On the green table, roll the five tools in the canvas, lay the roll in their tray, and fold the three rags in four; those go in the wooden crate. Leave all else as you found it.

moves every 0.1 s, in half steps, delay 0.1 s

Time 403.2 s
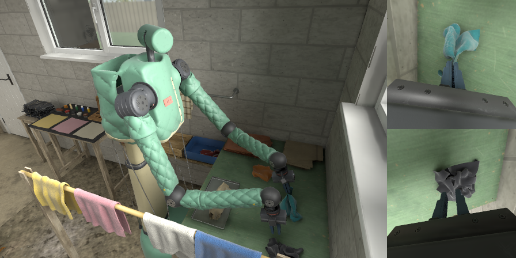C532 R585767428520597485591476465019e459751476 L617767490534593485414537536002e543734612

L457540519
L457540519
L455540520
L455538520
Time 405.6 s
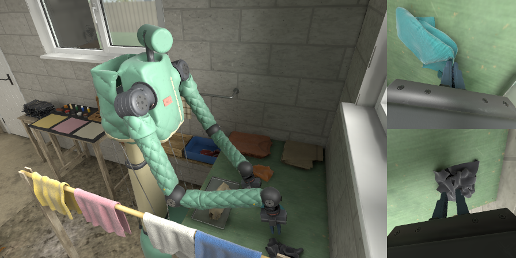C532 R585767428520597485591476465019e459750476 L580792506534593485414537536013e520747633

hold
hold
hold
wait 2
L489482506501500503500
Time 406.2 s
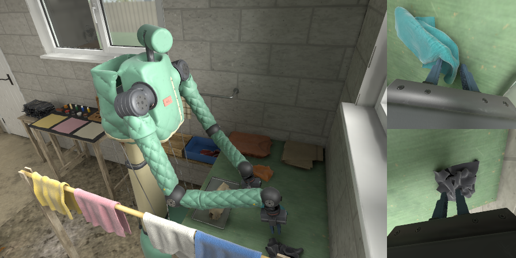C532 R585768428520597485591476465019e459750476 L580792506534593485414537536040e520747633

L481466509504500506500
L481454509505500509500
L487452505503500508500
L497452503503500508500
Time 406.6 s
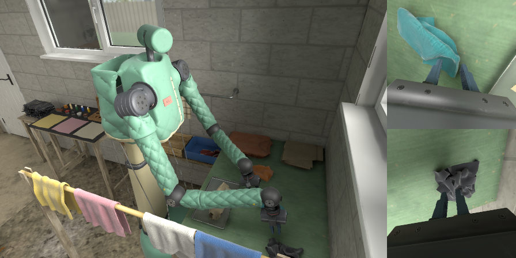C532 R585767428520597485591476465019e459750476 L577784507529595488413532537040e521746633

L504450500502500505500
L514448497502500505500
L520446498502500505500
L528444495
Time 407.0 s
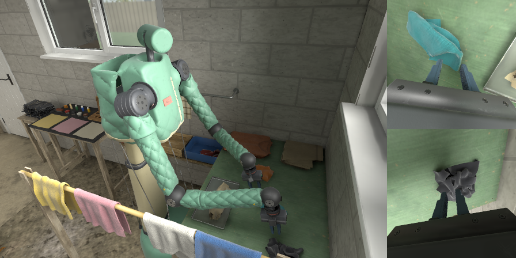C532 R585768428520597485591476465019e459750476 L579776507526596489412528537040e524745631

L538442492501500503500
L546440489502500505500
L548442490
L531460494501500503500
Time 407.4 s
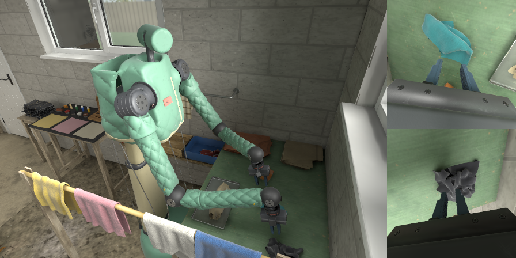C532 R585768428520597485591476465019e459750476 L589763504523597490411525537040e534740625

L512484498
hold
hold
R520496530504500500495 L512502512499500502493
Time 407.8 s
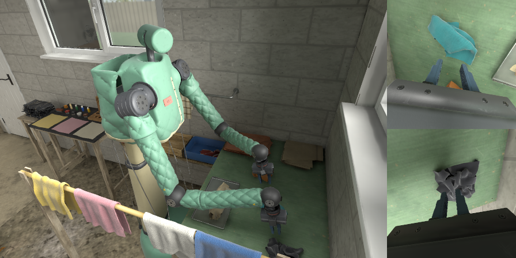C532 R585767428520597485591476465019e459750476 L590761504522597490411524538040e535740624

R540498559506500501500 L525510522498500506500
R552498577508500501500 L533516525497500507500
R548500575508500501496e553488538 L531518524497500507493e504498502
R546498570509500499500 L526518520499500508500
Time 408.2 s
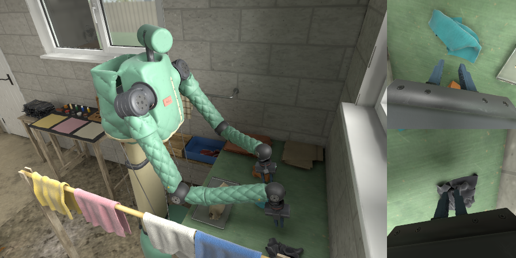C532 R594768441519598490591479464009e467749482 L596764508517598489410520537026e536739626

R541502566509500499497 L522520516498500506493
R539500562509502499500 L519522512498500506500
R537502561508500501497 L516526509498500506493
R535504561508500501500e543482532 L513526506499500508500
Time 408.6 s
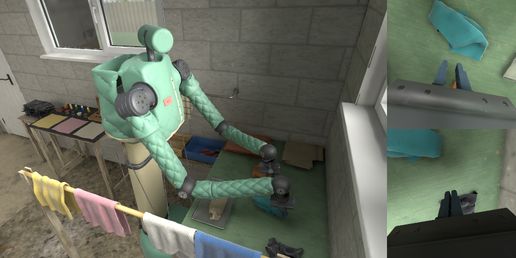C532 R602769453519598495590481462000e473747488 L601769511513598488409517537013e536739628

R534506558509500499500e540484533 L510528502499500508495
R534514558508500501500e539482530 L510530498498500506500
R531528559507500503500 L507536494498500506497
R530544561509500504500 L505540493497502507500
